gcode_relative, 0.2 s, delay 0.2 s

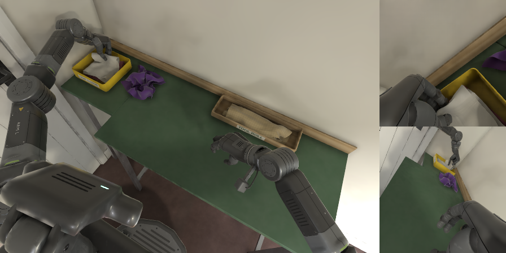R 472 -121 109, 7 19 -98, 33 92 20, 36, tips 15 21 125, 24 72 126, 6 72 126, -10 40 66, -21 39 60. L 678 552 60, -2 0 -100, -100 1 2, 0, tips 15 -36 125, 23 -50 125, 4 -49 126, -10 -43 56, -22 -42 51. Base. Camera 146 -154 775, 47 23 -85, 49 -87 4

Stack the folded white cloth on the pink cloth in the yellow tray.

T2 G91 G1 X0.0 Y0.0 Z0.0 A0.0 B0.0 C0.0 S3.7
T2 M100 (thumb) -2.0 21.0 5.0
T2 M100 (index) 2.0 -18.1 3.0
T2 M100 (middle) 0.1 -20.1 3.0
T2 M100 (ring) 0.0 1.0 4.2
T2 M100 (little) 0.9 2.0 3.1
